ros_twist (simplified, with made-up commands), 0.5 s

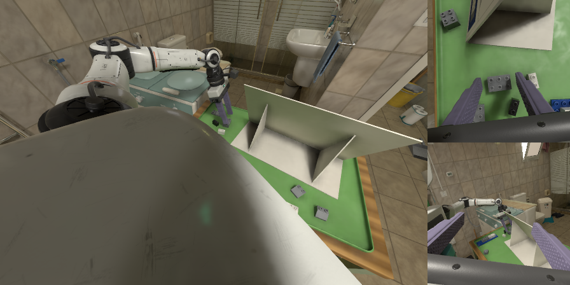R 435 -206 448, -3 100 -7, 94 1 -34, 128. L 444 488 55, 21 -27 -94, -79 -61 0, 64. Base. Head 59 50. Camera 110 66 500, 33 55 -77, 86 -52 0

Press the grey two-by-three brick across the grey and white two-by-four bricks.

right_twist: {linear: {x: 0.000, y: 0.000, z: 0.000}, angular: {x: 0.00, y: 0.00, z: 0.00}}
right_gripper: {position: 0.128}
left_twist: {linear: {x: -0.002, y: 0.003, z: -0.055}, angular: {x: 0.01, y: -0.01, z: -0.02}}
left_gripper: {position: 0.064}
cmd_vel: {linear: {x: 0.000, y: 0.000}, angular: {z: 0.000}}
head: {pan: 0.00, tilt: 0.00}
